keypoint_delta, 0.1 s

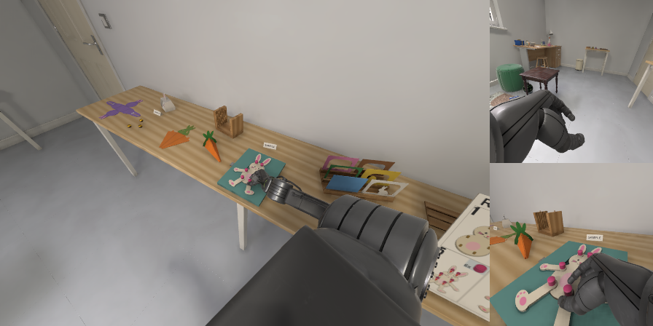R 24 576 451, -65 72 24, 34 0 94, 14, tips 13 21 105, 13 58 105, 6 36 60, -9 35 52, -18 33 48. L -538 588 -103, -4 71 70, 100 1 4, 14, tips 12 -20 105, 13 -58 105, 6 -37 62, -8 -34 55, -18 -33 50. Base. Head -40 46. Camera 607, 0 72 69, 100 0 0

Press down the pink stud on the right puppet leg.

R499491500499503492504502508t499492500i499507500m500501501r500500502l500500501 L500500500496500500505500501t500500500i500501500m500500499r500500500l500500500 B500500500 E500500
